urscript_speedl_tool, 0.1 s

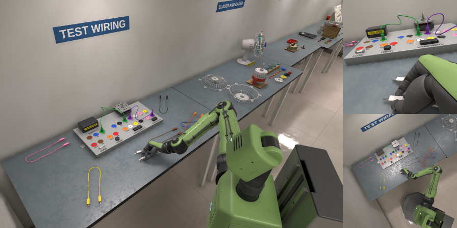R -66 941 836, -60 75 -29, -47 -3 88, 0, tips 16 36 124, 16 57 126, 6 44 70, -10 40 62. Base. Camera 957, 5 61 79, 100 -9 0

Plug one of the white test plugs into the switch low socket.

speedl(in_tool([0.079, 0.019, -0.052, -0.25, -0.06, -0.10]), a=5)
rq_move(255)
set_thumb([0.000, 0.000, 0.000])
set_index([0.000, 0.000, 0.000])
set_middle([0.000, 0.000, 0.000])
set_ring([0.000, 0.000, 0.000])
set_base([0.000, 0.000, 0.00])
